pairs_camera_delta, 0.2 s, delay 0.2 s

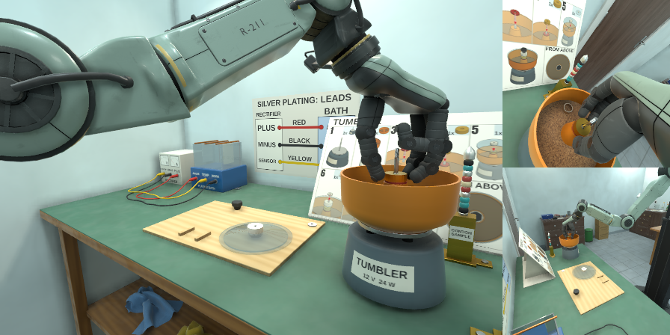R 219 3 409, 4 98 17, 100 -3 -5, 32, tips 19 31 148, 31 82 150, 8 82 150, -14 49 79. Camera 272, -4 -98 -18

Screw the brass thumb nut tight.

position x=+1 y=+1 z=+0 rotation rx=-0.9 ry=-30.8 rz=-5.5 thumb thumb_x=-1 thumb_y=+0 thumb_z=+0 index index_x=+0 index_y=+0 index_z=+0 middle middle_x=+0 middle_y=+0 middle_z=+0 ring ring_x=+0 ring_y=+0 ring_z=+0
